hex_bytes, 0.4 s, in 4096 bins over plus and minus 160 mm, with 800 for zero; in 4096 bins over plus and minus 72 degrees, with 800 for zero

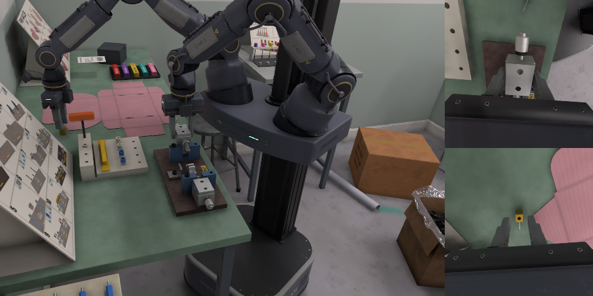R -476 589 1055, 0 100 0, 2 0 100, 30. L -82 548 964, 0 100 0, 94 0 34, 44. Base. Camera 633, 4 52 85, 100 -7 0

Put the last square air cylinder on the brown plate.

800800800800800800BA88027FA98C800800800B1C800800800
